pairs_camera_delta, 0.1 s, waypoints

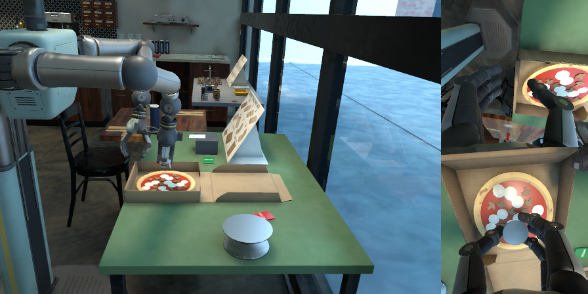R -217 59 1355, -16 89 42, -6 -43 90, 38, tips 0 -26 145, 23 15 147, 0 30 147, -23 15 147. L -356 27 1454, -14 98 10, 99 13 9, 45, tips 0 32 145, 23 -31 147, 0 -31 146, -23 -30 147. Base. Camera 1459, 4 -93 -36

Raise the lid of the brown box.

R: position x=+0 y=+31 z=+15 rotation rx=+0.0 ry=+0.1 rz=-0.2 grip=-1 thumb thumb_x=+0 thumb_y=-1 thumb_z=+0 index index_x=+0 index_y=+0 index_z=+0 middle middle_x=+0 middle_y=+0 middle_z=+0 ring ring_x=+0 ring_y=+1 ring_z=+0 | L: position x=-1 y=+0 z=+0 grip=+1 thumb thumb_x=+0 thumb_y=+0 thumb_z=+0 index index_x=+0 index_y=+0 index_z=+0 middle middle_x=+0 middle_y=+0 middle_z=+0 ring ring_x=+0 ring_y=+0 ring_z=+0 | base forward=+1 left=+0 turn_left=+0.0
